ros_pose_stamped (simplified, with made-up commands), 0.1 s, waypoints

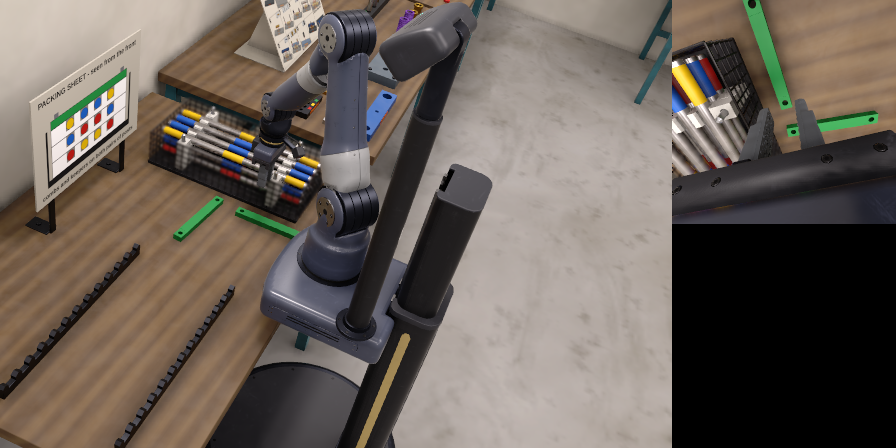R 323 -179 961, 1 0 -100, -2 100 0, 27. Base. Camera -186 1260 2137, 16 -75 -64, -91 -36 21
pose: {position: {x: 0.3228, y: -0.1789, z: 0.9605}, orientation: {x: -0.010, y: 1.000, z: -0.001, w: 0.003}}
gripper: {position: 0.0267}
base: {forward: 0.0000, left: 0.0000, turn_left: 0.000}

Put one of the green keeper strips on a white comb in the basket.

pose: {position: {x: 0.3201, y: -0.1780, z: 0.9148}, orientation: {x: -0.010, y: 1.000, z: -0.001, w: 0.003}}
gripper: {position: 0.0677}
base: {forward: 0.0004, left: 0.0007, turn_left: 0.000}
